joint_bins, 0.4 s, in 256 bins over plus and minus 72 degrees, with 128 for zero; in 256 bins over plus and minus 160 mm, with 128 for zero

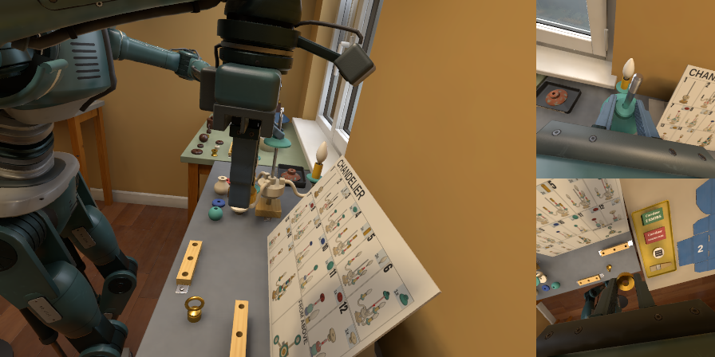R joints 107 85 -88 103 -84 109 -143, 367 -464 345, -1 0 -100, -32 -95 0, 29. L joints 78 28 -88 107 25 -70 -105, 570 24 261, 80 -20 -56, -24 -97 -1, 32. Torso joints 468. Base. Camera 307 -727 483, 29 86 -42, 96 -26 12

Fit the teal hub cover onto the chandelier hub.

128 128 128 128 128 128 128 0 117 126 122 121 113 136 134 1 128 128 128 128
